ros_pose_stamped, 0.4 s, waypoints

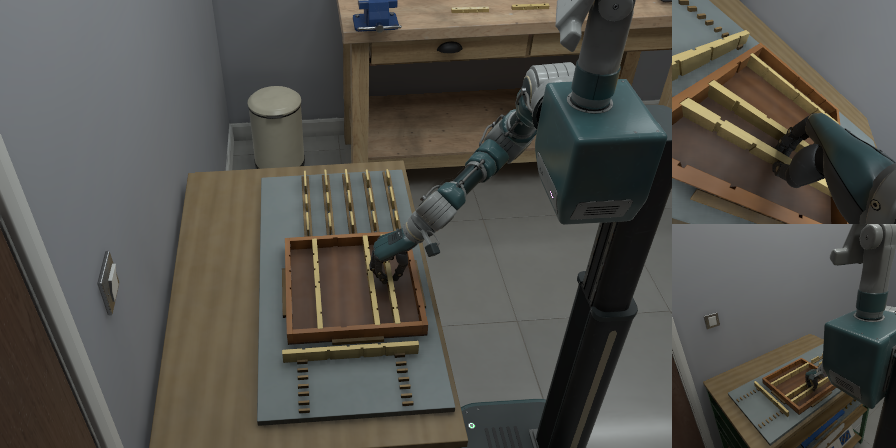R 389 -137 874, 0 0 -100, 100 -3 0, 11, tips 14 31 125, 23 57 126, 6 58 126, -10 43 56, -22 42 51. Base. Camera 562 1108 2147, -3 -75 -66, -100 6 -2
pose: {position: {x: 0.3891, y: -0.1372, z: 0.8737}, orientation: {x: 0.719, y: 0.695, z: 0.000, w: 0.003}}
gripper: {position: 0.0110}
thumb: {thumb_x: 0.0145, thumb_y: 0.0313, thumb_z: 0.1246}
index: {index_x: 0.0226, index_y: 0.0570, index_z: 0.1260}
middle: {middle_x: 0.0064, middle_y: 0.0577, middle_z: 0.1257}
ring: {ring_x: -0.0098, ring_y: 0.0428, ring_z: 0.0557}
little: {little_x: -0.0222, little_y: 0.0420, little_z: 0.0505}
base: {forward: 0.0000, left: 0.0000, turn_left: 0.000}

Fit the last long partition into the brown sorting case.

pose: {position: {x: 0.3892, y: -0.1367, z: 0.8813}, orientation: {x: 0.721, y: 0.693, z: 0.002, w: 0.005}}
gripper: {position: 0.0295}
thumb: {thumb_x: 0.0144, thumb_y: 0.0246, thumb_z: 0.1246}
index: {index_x: 0.0234, index_y: 0.0686, index_z: 0.1260}
middle: {middle_x: 0.0065, middle_y: 0.0685, middle_z: 0.1257}
ring: {ring_x: -0.0097, ring_y: 0.0405, ring_z: 0.0621}
little: {little_x: -0.0223, little_y: 0.0408, little_z: 0.0547}
base: {forward: -0.0001, left: -0.0007, turn_left: 0.000}
